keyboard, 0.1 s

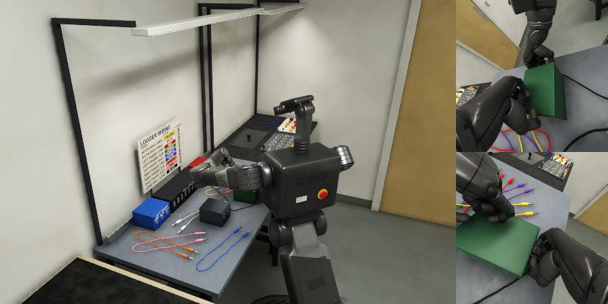R 169 1096 1737, -33 94 0, 34 12 93, 1, tips 14 36 105, 18 58 108, 6 45 62, -10 43 56, -23 42 51. L 61 1048 1783, 0 100 1, -99 0 -17, 14, tips 17 -27 104, 18 -68 105, 6 -44 72, -10 -41 63, -21 -39 57. Base. Camera 1947, 0 43 90, 100 1 0

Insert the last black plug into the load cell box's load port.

R> thumb -1 -3 1 index -1 3 1 L> z6 thumb 0 1 0 index 0 -1 0 middle 0 0 1
